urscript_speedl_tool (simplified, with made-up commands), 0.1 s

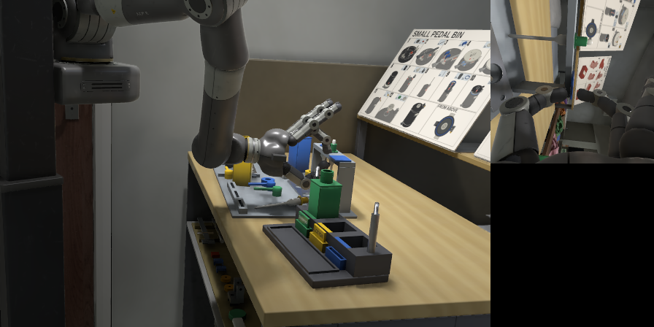R 218 276 1223, 99 6 15, 6 -100 3, 15, tips 0 -21 158, 30 125 157, 0 18 160, -30 124 157. Base. Camera 1234, 2 24 97, 100 -6 0

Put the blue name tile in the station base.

speedl(in_tool([-0.008, -0.003, 0.015, 0.00, 0.00, 0.00]), a=5)
rq_move(229)
set_thumb([0.000, 0.000, 0.000])
set_index([0.000, 0.000, 0.000])
set_middle([0.000, 0.000, 0.000])
set_ring([0.000, 0.000, 0.000])
set_base([0.000, 0.000, 0.00])
